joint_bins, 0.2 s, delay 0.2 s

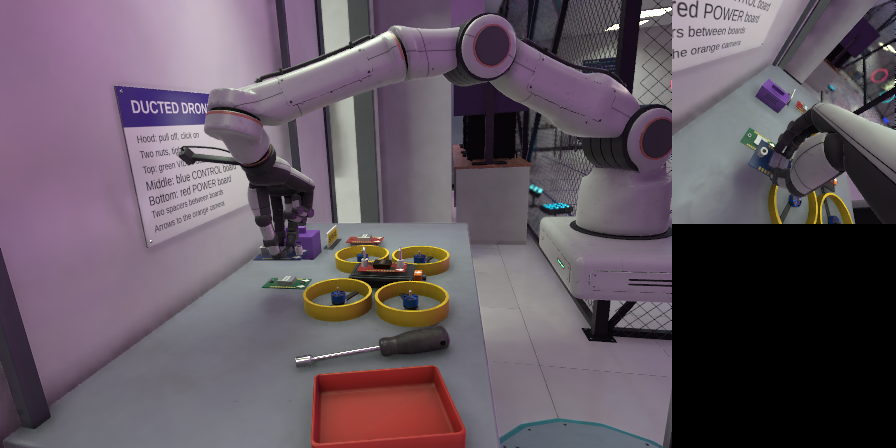R joints -26 56 51 -72 114 82, 724 175 984, -2 -4 -100, -1 -100 4, 26, tips 21 40 177, 33 87 178, 9 87 178, -15 61 79, -31 59 72. Torso joints 562. Base. Camera 383 887 1215, 28 -93 -25, -96 -27 -8

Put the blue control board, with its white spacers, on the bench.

129 142 119 135 118 137 20 128 128 128 128 128 128 128 128 128 128 128 128 128 128 128 128 128 128 128
